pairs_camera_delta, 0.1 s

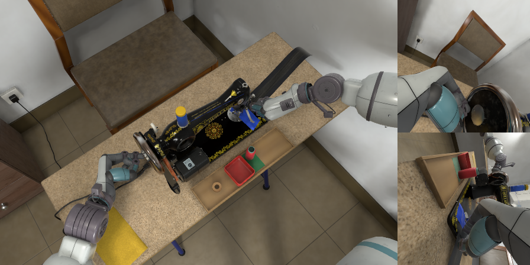R 207 -100 1143, -40 -22 89, -82 52 -23, 0, tips 21 46 153, 24 69 155, 9 55 92. L -176 71 990, 77 -34 54, 63 51 -58, 0, tips 30 -54 100, 28 -49 149, 8 -54 93. Base. Camera 1800, -3 -41 -91

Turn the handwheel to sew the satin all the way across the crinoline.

R: position x=+1 y=+1 z=+2 rotation rx=-0.1 ry=+0.1 rz=+0.0 grip=+1 thumb thumb_x=+0 thumb_y=+0 thumb_z=+0 index index_x=+0 index_y=+1 index_z=+1 middle middle_x=+0 middle_y=+0 middle_z=+0 | L: position x=+38 y=+34 z=-17 rotation rx=-0.1 ry=-0.2 rz=+0.2 thumb thumb_x=+0 thumb_y=-1 thumb_z=+0 index index_x=-1 index_y=-4 index_z=+2 middle middle_x=+0 middle_y=+0 middle_z=+0 | base forward=+0 left=+0 turn_left=+0.0
